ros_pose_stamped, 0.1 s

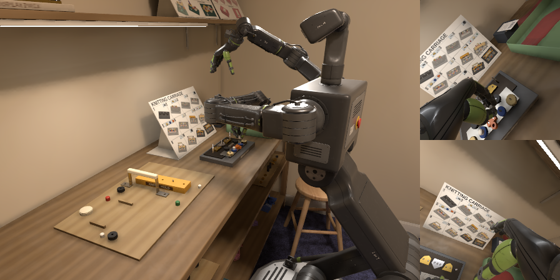R 562 -180 384, 0 0 -100, 100 0 0, 96, tips 15 -12 123, 21 106 124, 4 106 125, -13 107 122, -28 104 102. L 442 -163 90, 1 1 -100, -99 14 -1, 4, tips 15 -37 125, 24 -54 125, 6 -59 126, -10 -42 57, -22 -41 52. Base. Camera -205 950 574, 56 -74 -37, -80 -59 -1
right_pose: {position: {x: 0.5622, y: -0.1803, z: 0.3841}, orientation: {x: -0.707, y: -0.707, z: 0.000, w: 0.001}}
right_gripper: {position: 0.0960}
right_thumb: {thumb_x: 0.0150, thumb_y: -0.0120, thumb_z: 0.1231}
right_index: {index_x: 0.0211, index_y: 0.1056, index_z: 0.1242}
right_middle: {middle_x: 0.0040, middle_y: 0.1063, middle_z: 0.1253}
right_ring: {ring_x: -0.0125, ring_y: 0.1067, ring_z: 0.1216}
right_little: {little_x: -0.0281, little_y: 0.1044, little_z: 0.1022}
left_pose: {position: {x: 0.4420, y: -0.1627, z: 0.0897}, orientation: {x: -0.656, y: 0.754, z: -0.002, w: 0.006}}
left_gripper: {position: 0.0039}
left_thumb: {thumb_x: 0.0154, thumb_y: -0.0375, thumb_z: 0.1247}
left_index: {index_x: 0.0237, index_y: -0.0541, index_z: 0.1254}
left_middle: {middle_x: 0.0063, middle_y: -0.0587, middle_z: 0.1259}
left_ring: {ring_x: -0.0096, ring_y: -0.0415, ring_z: 0.0575}
left_little: {little_x: -0.0217, little_y: -0.0414, little_z: 0.0519}
base: {forward: 0.0000, left: 0.0000, turn_left: 0.000}

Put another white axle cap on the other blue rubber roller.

right_pose: {position: {x: 0.5629, y: -0.1796, z: 0.3842}, orientation: {x: -0.707, y: -0.707, z: 0.000, w: 0.001}}
right_thumb: {thumb_x: 0.0149, thumb_y: -0.0120, thumb_z: 0.1231}
left_pose: {position: {x: 0.4383, y: -0.1658, z: 0.0745}, orientation: {x: -0.657, y: 0.754, z: -0.002, w: 0.006}}
left_gripper: {position: 0.0000}
left_thumb: {thumb_x: 0.0152, thumb_y: -0.0459, thumb_z: 0.1217}
left_index: {index_x: 0.0230, index_y: -0.0514, index_z: 0.1245}
left_middle: {middle_x: 0.0060, middle_y: -0.0528, middle_z: 0.1236}
left_ring: {ring_x: -0.0097, ring_y: -0.0417, ring_z: 0.0573}
left_little: {little_x: -0.0213, little_y: -0.0410, little_z: 0.0527}
base: {forward: -0.0001, left: 0.0001, turn_left: 0.000}
